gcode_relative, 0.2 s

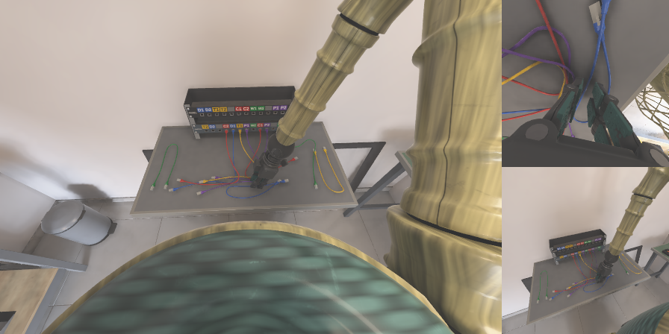R 507 -49 39, 0 30 -95, -100 0 -1, 19. Base. Head -3 54. Camera 123 -4 673, 59 -3 -81, -5 -100 0

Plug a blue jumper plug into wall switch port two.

G91 G1 X-0.8 Y0.0 Z-3.8 A0.0 B0.0 C-0.2 S19.4
